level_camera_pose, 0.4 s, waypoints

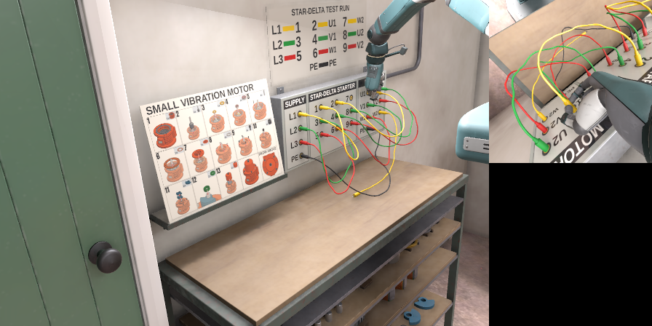R 484 304 1536, 34 69 64, -53 70 -48, 0, tips 18 36 106, 18 57 109, 7 45 62. Camera 1472, -3 33 94, 100 9 0
R621576634534569564447570452000t500500500i500500500m500500500

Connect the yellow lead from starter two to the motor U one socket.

R619576636538574555444566449000t500506498i501494497
